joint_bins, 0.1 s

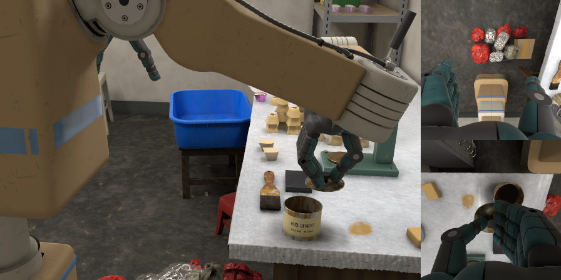R joints 3 67 97 -113 92 97, 402 -562 135, 1 0 -100, 0 100 0, 12, tips 0 -21 180, 43 17 183, 14 17 183, -14 17 183, -43 17 183. L joints 80 -3 37 13 -109 115, 678 -6 289, 0 0 -100, 0 -100 0, 156, tips 0 97 180, 43 -93 183, 14 -93 183, -14 -93 183, -43 -93 183. Torso joints 456. Camera -605 -435 582, 93 13 -35, 13 -99 0

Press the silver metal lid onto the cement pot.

121 131 139 130 124 136 0 128 128 128 128 128 128 128 128 128 128 128 128 128 128 128 128 128 127 128 128 128 255 128 128 128 128 128 128 128 128 128 128 128 128 128 128 128 128
